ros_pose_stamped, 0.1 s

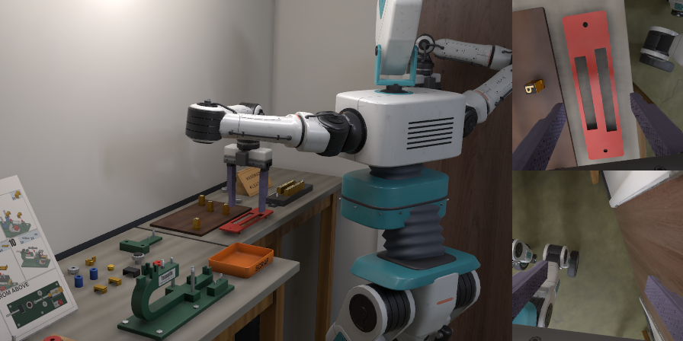R 280 -340 241, 0 0 -100, 0 -100 0, 128. L 322 291 59, 0 0 -100, -89 -46 0, 85. Base. Camera -1238 1365 632, 79 -56 -24, -57 -82 2
right_pose: {position: {x: 0.2805, y: -0.3399, z: 0.2406}, orientation: {x: 1.000, y: -0.001, z: 0.000, w: 0.000}}
right_gripper: {position: 0.1280}
left_pose: {position: {x: 0.3222, y: 0.2911, z: 0.0586}, orientation: {x: -0.854, y: 0.520, z: -0.001, w: 0.001}}
left_gripper: {position: 0.0848}
base: {forward: 0.0000, left: 0.0000, turn_left: 0.000}

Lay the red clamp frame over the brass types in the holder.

left_pose: {position: {x: 0.3222, y: 0.2911, z: 0.0562}, orientation: {x: -0.855, y: 0.518, z: -0.001, w: 0.001}}
